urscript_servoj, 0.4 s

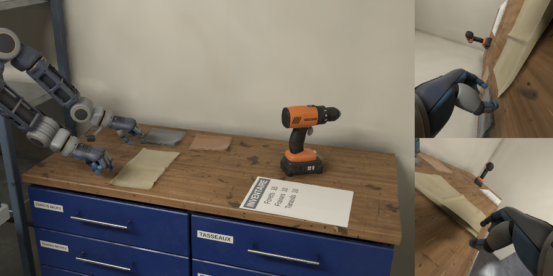R joints -69 36 -10 106 -103 29 152, 563 359 1075, 24 29 -93, 95 12 28, 21, tips 12 16 105, 13 63 106, 5 37 63, -8 34 56. L joints 91 39 35 113 -46 -24 -17, 551 609 1075, 29 43 -85, -92 -12 -37, 22, tips 13 -15 104, 13 -63 105, 5 -36 62, -8 -34 55. Torso joints 631. Camera 1283 -813 1726, -29 88 -38, 95 31 0
servoj([-1.2116, 0.6257, -0.1667, 1.8470, -1.7952, 0.5028, 2.6520]) # right
rq_move(188) # right
set_thumb([0.012, 0.016, 0.105]) # right
set_index([0.013, 0.063, 0.106]) # right
set_middle([0.005, 0.037, 0.063]) # right
set_ring([-0.008, 0.034, 0.056]) # right
servoj([1.5835, 0.6811, 0.6175, 1.9777, -0.8008, -0.4240, -0.2966]) # left
rq_move(186) # left
set_thumb([0.013, -0.015, 0.104]) # left
set_index([0.013, -0.063, 0.105]) # left
set_middle([0.005, -0.036, 0.062]) # left
set_ring([-0.008, -0.034, 0.055]) # left
set_torso([0.631])

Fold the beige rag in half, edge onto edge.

servoj([-1.1469, 0.4096, -0.1757, 1.9715, -1.7076, 0.3368, 2.4175]) # right
rq_move(158) # right
set_thumb([0.012, 0.009, 0.105]) # right
set_index([0.013, 0.070, 0.106]) # right
set_middle([0.006, 0.037, 0.063]) # right
servoj([1.5706, 0.4566, 0.6461, 2.0645, -0.6879, -0.3070, -0.2115]) # left
rq_move(157) # left
set_thumb([0.013, -0.009, 0.104]) # left
set_index([0.013, -0.069, 0.105]) # left
